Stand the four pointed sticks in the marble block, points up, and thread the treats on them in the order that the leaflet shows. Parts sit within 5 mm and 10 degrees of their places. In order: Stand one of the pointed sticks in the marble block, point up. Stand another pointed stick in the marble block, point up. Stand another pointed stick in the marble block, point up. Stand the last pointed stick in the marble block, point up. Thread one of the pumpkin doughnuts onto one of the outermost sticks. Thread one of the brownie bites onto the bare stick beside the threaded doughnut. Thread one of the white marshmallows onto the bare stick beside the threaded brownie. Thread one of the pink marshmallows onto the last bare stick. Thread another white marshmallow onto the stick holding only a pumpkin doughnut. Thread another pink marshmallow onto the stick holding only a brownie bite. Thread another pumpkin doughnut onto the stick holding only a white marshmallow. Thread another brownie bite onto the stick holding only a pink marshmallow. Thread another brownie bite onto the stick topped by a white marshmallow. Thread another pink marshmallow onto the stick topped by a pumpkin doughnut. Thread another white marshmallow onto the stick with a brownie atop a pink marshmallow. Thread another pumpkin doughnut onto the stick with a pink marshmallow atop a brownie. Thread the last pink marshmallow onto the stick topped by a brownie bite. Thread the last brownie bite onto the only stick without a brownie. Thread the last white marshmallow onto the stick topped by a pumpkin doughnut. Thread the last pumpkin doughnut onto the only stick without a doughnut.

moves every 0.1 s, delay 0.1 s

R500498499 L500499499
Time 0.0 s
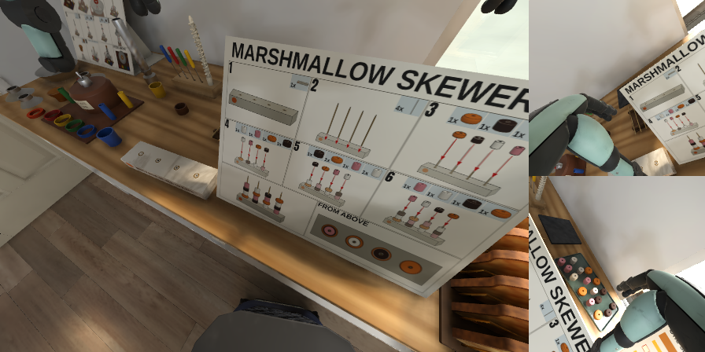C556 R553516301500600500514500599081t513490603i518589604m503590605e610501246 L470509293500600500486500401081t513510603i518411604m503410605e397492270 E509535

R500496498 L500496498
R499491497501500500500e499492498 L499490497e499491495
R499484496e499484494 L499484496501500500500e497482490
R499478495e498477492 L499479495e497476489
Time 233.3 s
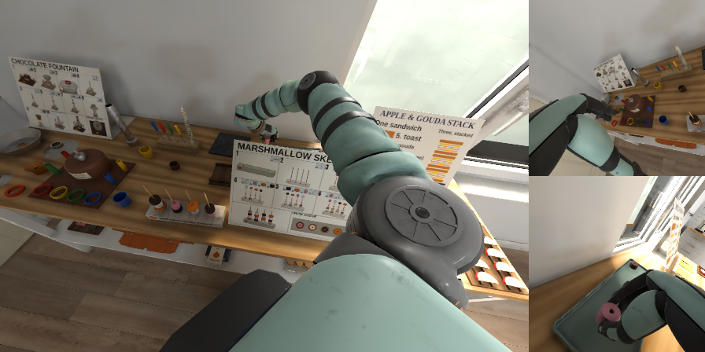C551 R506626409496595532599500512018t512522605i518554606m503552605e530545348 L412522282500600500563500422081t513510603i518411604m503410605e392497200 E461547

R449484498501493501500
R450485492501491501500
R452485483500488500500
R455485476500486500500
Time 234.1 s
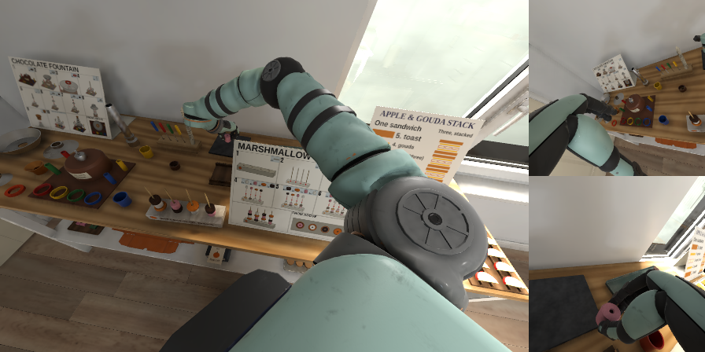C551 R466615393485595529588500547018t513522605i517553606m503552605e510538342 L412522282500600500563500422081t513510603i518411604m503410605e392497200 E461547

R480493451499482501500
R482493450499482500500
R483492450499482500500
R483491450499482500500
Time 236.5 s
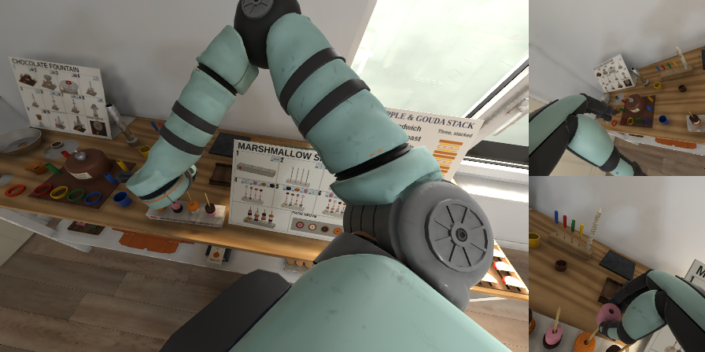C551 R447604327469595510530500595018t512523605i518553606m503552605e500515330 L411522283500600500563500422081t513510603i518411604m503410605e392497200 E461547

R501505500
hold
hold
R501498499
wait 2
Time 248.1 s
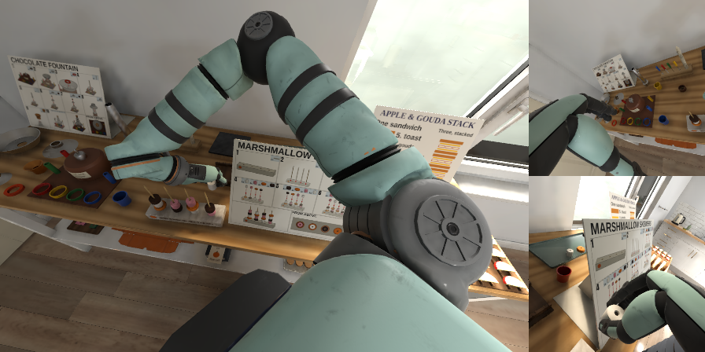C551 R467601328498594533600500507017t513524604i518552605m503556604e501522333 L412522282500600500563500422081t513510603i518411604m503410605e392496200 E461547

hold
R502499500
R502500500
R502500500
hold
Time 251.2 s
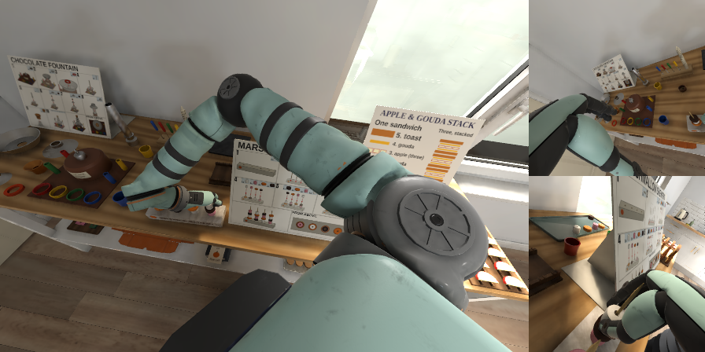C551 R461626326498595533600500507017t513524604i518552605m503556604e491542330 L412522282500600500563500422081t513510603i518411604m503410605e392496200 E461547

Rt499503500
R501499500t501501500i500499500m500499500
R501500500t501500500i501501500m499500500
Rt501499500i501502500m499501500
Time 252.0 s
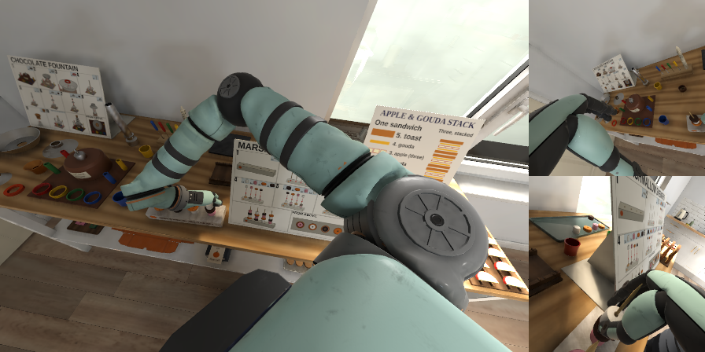C551 R461625326498594533600500507022t513522604i518554605m503558605e491541330 L412522282500600500563500422081t513510603i518411604m503410605e392496200 E461547

R502456498t500487500i500515500m500513500
R504449502500501500500m501509500
R507447507e516465501
R511450515499502499500
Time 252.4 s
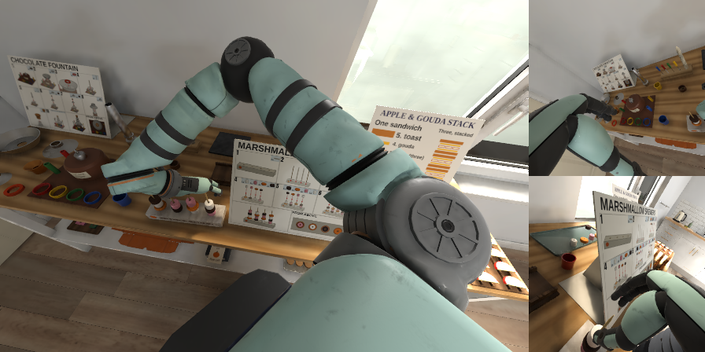C551 R462607326498594533600500506048t513510604i518569605m503571605e495527330 L412522282500600500563500422081t513510603i518411604m503410605e392496200 E461547

R515453522499503499500
R517455526499504500500
R519457528499504500500
R524462531499504499500
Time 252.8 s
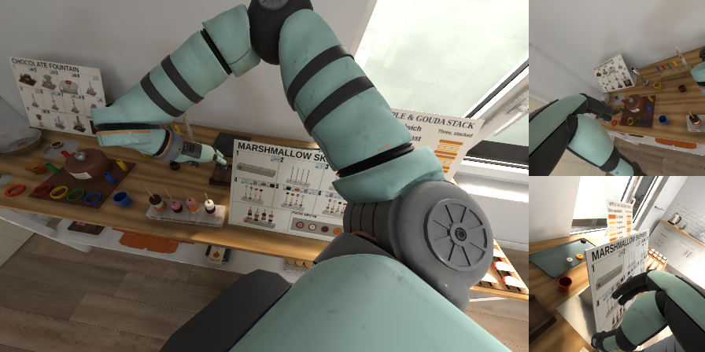C551 R467587335499595531600501502051t513507604i518571605m504572605e506512332 L412522282500600500563500422081t513510603i518411604m503410605e392497200 E461547

R529469535500505499500
R533479537500505500500
R535488539499505500500
R537497539499505499500
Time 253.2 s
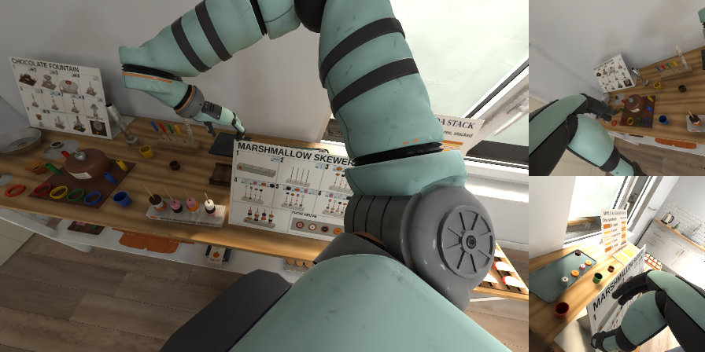C551 R479574350501596530600501496051t513507604i518571605m504572605e521503333 L412522282500600500563500422081t513510603i518411604m503410605e392497200 E461547

R539505538500505499500
R539513535500505500500
R539520531500504500500
R537527526500503499500
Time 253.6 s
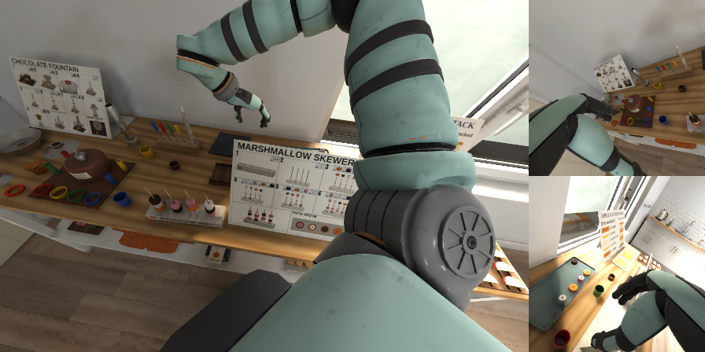C551 R495576366503596527599501488051t513507604i518571605m504572605e533505336 L411522282500600500563500422081t513510603i518411604m503410605e392497200 E461547

R535533522500503499500
R534537519500503500500
R533538516
R532539515501501500500
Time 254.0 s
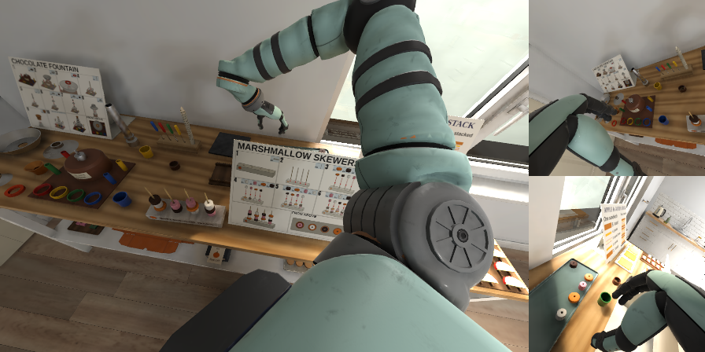C551 R510590377505596526599500483051t513507604i518571605m504572605e542513341 L411522282500600500563500422081t513510603i518411604m503410605e392497200 E461547

R532539515500502500500
R532538515500502500500
R533538515500502500500
R532538515
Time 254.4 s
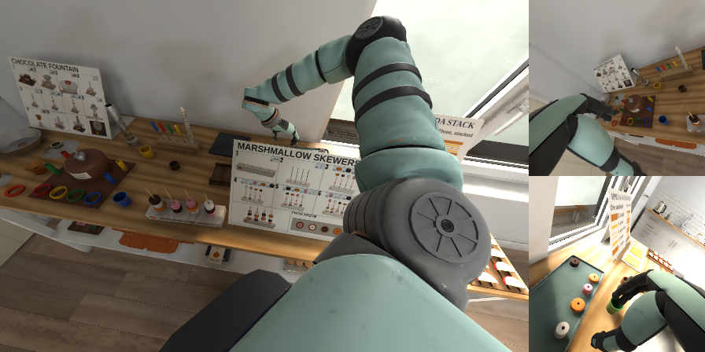C551 R524608384506597525598500480051t513507604i518571605m504572605e548523345 L411522282500600500563500422081t513510603i518411604m503410605e391497200 E461547

R532538515500501501500
R531538515500502501500
R529538514
R520536509501501500500
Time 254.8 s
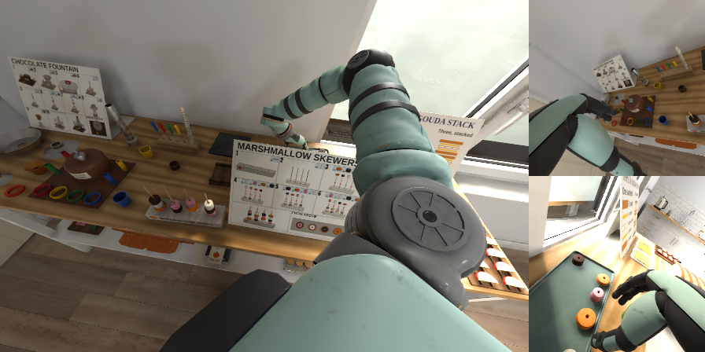C551 R538626391506597524597500477052t513507604i518571605m504572605e551535347 L411522282500600500563500422081t513510603i518411604m503410605e391497200 E461547

R509531503
R502517500
R499504499
hold
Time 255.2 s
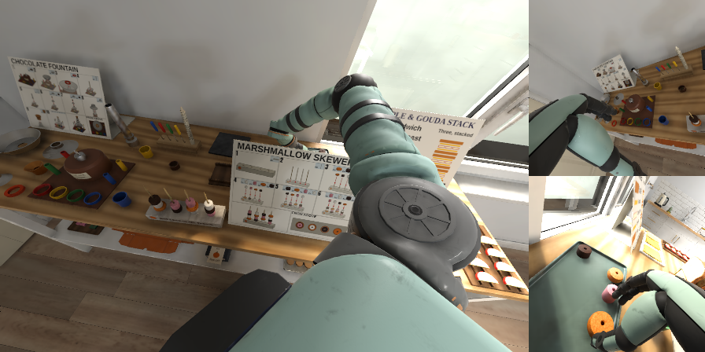C551 R544639394506597524597499476052t513507604i518571605m504572605e550545348 L411522282500600500563500422081t513510603i518411604m503410605e391497200 E461547

hold
hold
hold
R499498499
R499497499
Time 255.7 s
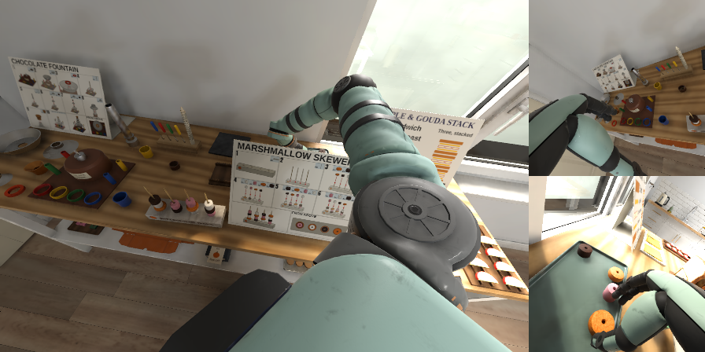C551 R544640394506597525597500477052t513507604i518571605m504572605e550545348 L411522282500600500563500422081t513510603i518411604m503410605e391497200 E461547

hold
hold
hold
R501505498t500506500i500494500m500495500
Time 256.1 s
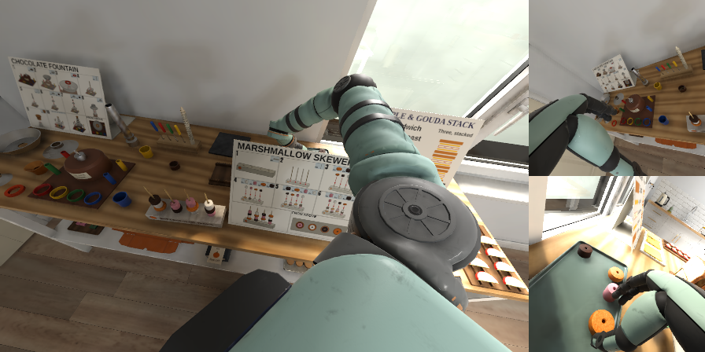C551 R544639394506597525597500477052t513507604i518571605m504572605e550545348 L411522282500600500563500422081t513510603i518411604m503410605e391497200 E461547

R503512498
R503515498t500506500m500495500
R501514498t500505500i500495500m500495500
R501509499t500504500i500495500m500495500
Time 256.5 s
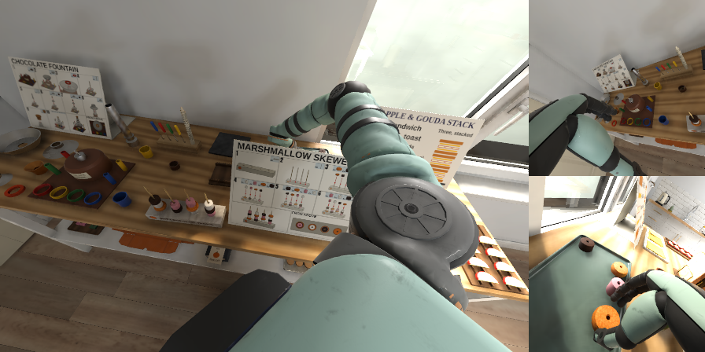C551 R544645394506597525597500477041t513513604i518565605m504567605e549549349 L411522282500600500563500422081t513510603i518411604m503410605e391497200 E461547

R500504499t500504500m500495500
Rt500501500i500496500m500495500
Rt500498500i500501500
Rm499496500
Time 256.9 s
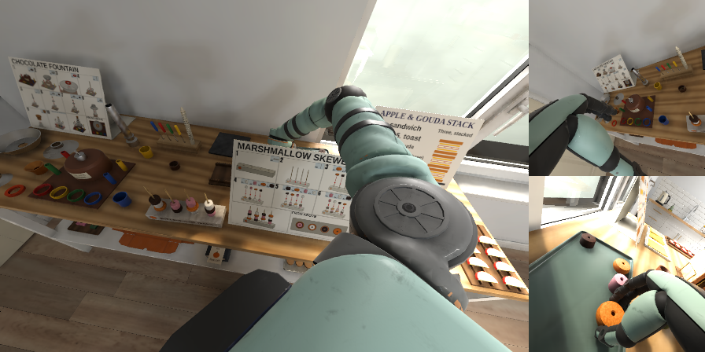C551 R545647394506597525597500477034t513515605i518561605m504561605e548551349 L411522282500600500563500422081t513510603i518411604m503410605e391497200 E461547

Rt500502500i499499500m499500500
Rt500507500i499496500m500499500
R500497499t501511498i499493499m500498499
R500487499t501511498i500493499m500497500
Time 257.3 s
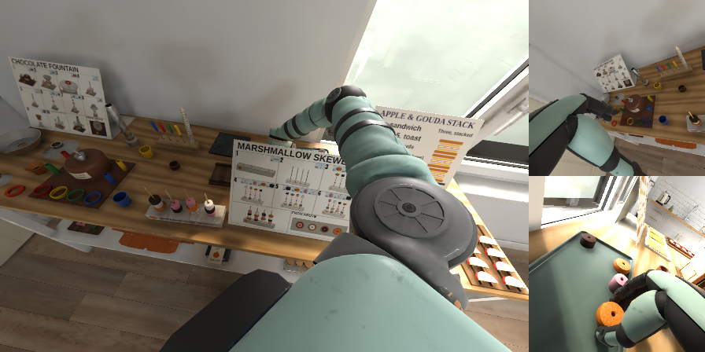C551 R545647394506597525597500477032t513516605i517561605m504561605e548551349 L411522283500600500563500422081t513510603i518411604m503410605e391497200 E461547

R498476500m500496499
R486470504500498501500t500510498i500492498m500495499
R471471509500496500500
R460477513500495500500m500495499
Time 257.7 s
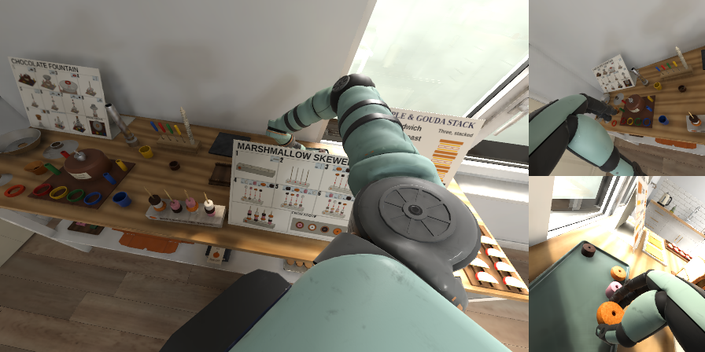C551 R540637396505597525598501479029t513518604i518559605m503559605e549545348 L411522282500600500563500422081t513510603i518411604m503410605e391497200 E461547

R453482516500495500500
R451485517501494500500
R451486516501493500500
R450485513501492500500
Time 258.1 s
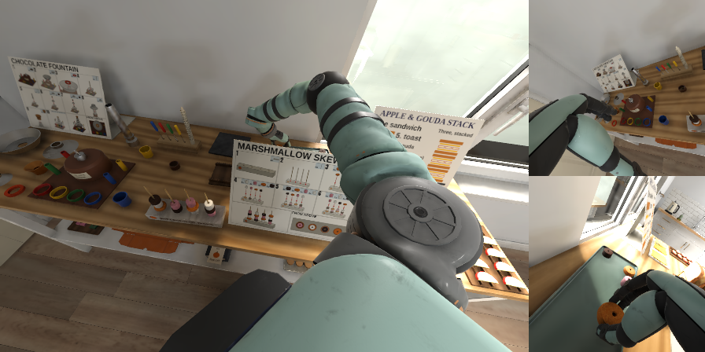C551 R520631403503597525599500487027t513518604i518558605m503558605e536545349 L411522282500600500563500422081t513510603i518411604m503410605e392497200 E461547

R450484509501491501500
R449484503501490501500
R449484496501488500500
R451484488502485500500
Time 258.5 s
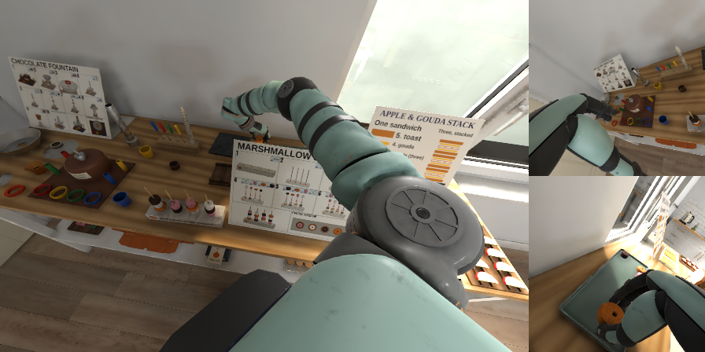C551 R497624406499597526600501501027t513519604i518558605m503558605e519548346 L412522282500600500563500422081t513510603i518411604m503410605e392497200 E461547

R453485480502484501500
R456486473501483501500
R460487469501482501500
R462487465501481501500
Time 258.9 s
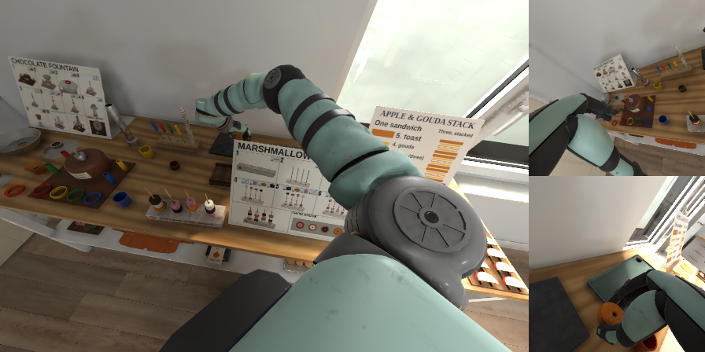C551 R476619397492596527596501526027t513519604i518558605m503558605e511541343 L412522282500600500563500422081t513510603i518411604m503410605e392497200 E461547

R464488462500481501500
R466488461500482500500
R468488461500482500500
R470489460500482501500
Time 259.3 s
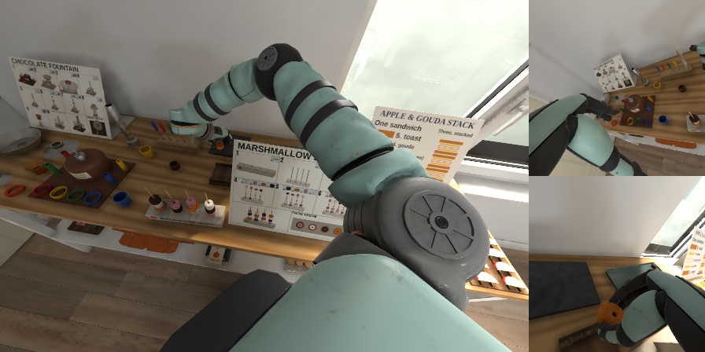C551 R460614381484596524585501553027t513519604i518558605m503558605e507532340 L412522282500600500563500422081t513510603i518411604m503410605e392497200 E461547

R473489459500482501500
R476489458500481501500
R478489457501481501500
R481489456501482500500e493490492
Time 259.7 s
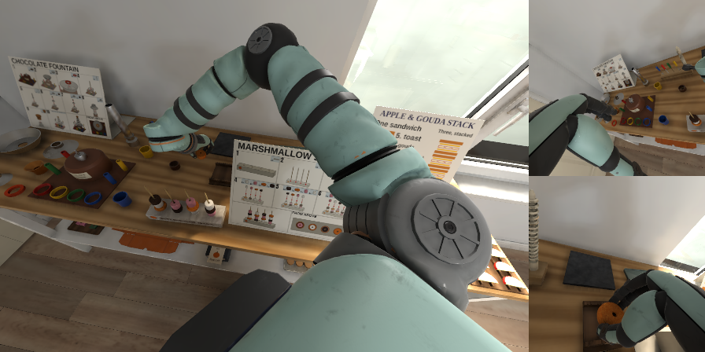C551 R448609362476595520566501575027t513519604i518558605m503558605e503525336 L412522282500600500563500422081t513510603i518411604m503410605e392497200 E461547

R483489455500482500500
R485490455500482501500
R486490457500482501500
R489492464500485500500
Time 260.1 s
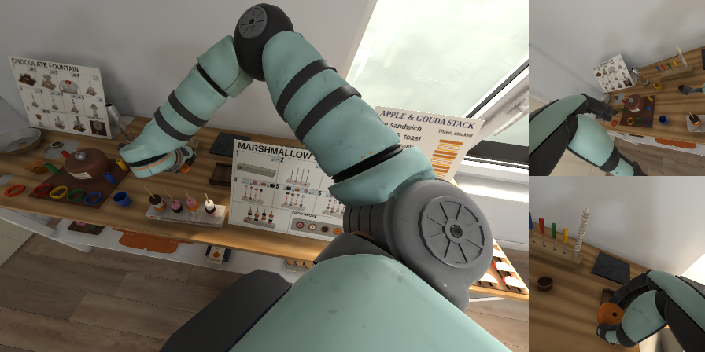C551 R440605342471595514543500590027t513519604i518558605m503558605e500520331 L412522282500600500563500422081t513510603i518411604m503410605e392497200 E461547

R492493472500489500500
R496496484500494500500
hold
hold
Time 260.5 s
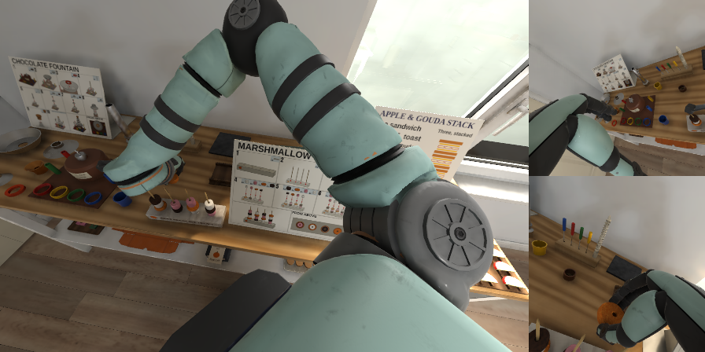C551 R437603332469595510530500595027t513519604i518558605m503558605e497517328 L412522282500600500563500422081t513510603i518411604m503410605e392497200 E461547

hold
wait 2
R502498500
hold
R502499500
